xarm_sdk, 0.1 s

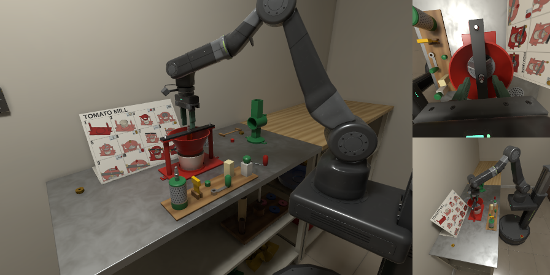R 599 160 205, 0 0 -100, 99 -16 0, 51. Base. Camera -53 730 475, 65 -67 -36, -73 -68 -4
arm.set_servo_cartesian([599.1, 160.5, 205.1, 179.9, -0.2, 80.7])
arm.set_gripper_position(390)
base.move(0.0, 0.0, 0.0)

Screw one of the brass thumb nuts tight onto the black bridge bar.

arm.set_servo_cartesian([602.1, 142.0, 228.9, 178.2, -0.3, 80.7])
